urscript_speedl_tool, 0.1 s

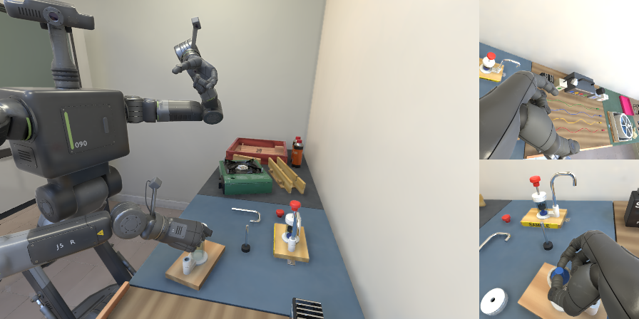R -104 423 546, 16 72 67, 98 -3 -20, 4, tips 18 33 107, 18 58 109, 6 45 63, -10 43 56, -22 42 51. L -122 -13 613, -23 31 -92, -92 -37 11, 55, tips 15 1 124, 15 -94 125, 6 -44 74, -10 -40 67, -21 -39 59. Base. Camera 1327, 1 32 95, 100 -4 0

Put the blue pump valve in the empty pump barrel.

speedl(in_tool([0.008, -0.008, -0.050, 0.00, 0.00, 0.00]), a=5) # right
rq_move(237) # right
set_thumb([-0.001, -0.018, 0.002]) # right
set_index([-0.001, 0.009, -0.008]) # right
set_middle([0.000, 0.000, 0.000]) # right
set_ring([0.000, 0.000, 0.000]) # right
set_little([0.000, 0.000, 0.000]) # right
speedl(in_tool([-0.165, -0.150, 0.037, -0.01, -0.10, 0.15]), a=5) # left
rq_move(152) # left
set_thumb([0.000, -0.042, -0.068]) # left
set_index([0.003, 0.057, -0.071]) # left
set_middle([0.000, 0.000, 0.000]) # left
set_ring([0.000, 0.000, 0.000]) # left
set_little([0.000, 0.000, 0.000]) # left
set_base([0.000, 0.000, 0.00])
